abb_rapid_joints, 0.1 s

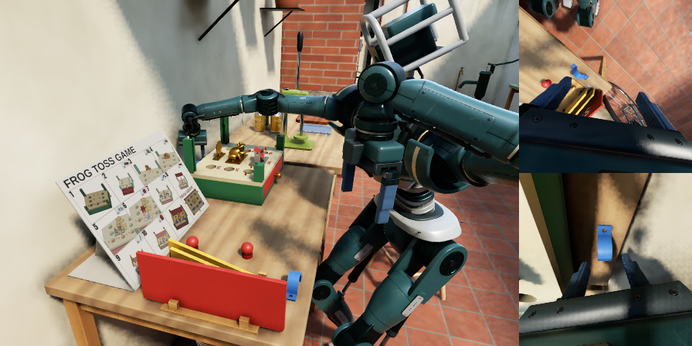R joints 92 40 -111 34 -92 81 -87, 583 -538 71, -5 -33 -94, 99 -13 0, 55. L joints 143 73 -112 122 -62 107 -130, 319 314 280, 0 0 -100, 0 100 0, 110. Torso joints 335. Base. Camera 633 776 563, -22 -89 -40, -97 24 1
T_ROB_R: MoveAbsJ [91.9,39.6,-111.2,33.8,-92.1,81.2,-86.9], vmax, fine, tool0;
T_ROB_R: g_MoveTo 54.7;
T_ROB_L: MoveAbsJ [142.7,72.8,-111.6,121.6,-62.1,106.9,-130.0], vmax, fine, tool0;
T_ROB_L: g_MoveTo 110.0;
Set_torso [335.0];
Set_base [0.0,0.0,0.0];

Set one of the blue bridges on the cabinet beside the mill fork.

T_ROB_R: MoveAbsJ [92.0,39.7,-111.3,34.3,-92.3,80.9,-86.4], vmax, fine, tool0;
Set_base [0.1,0.2,0.0];
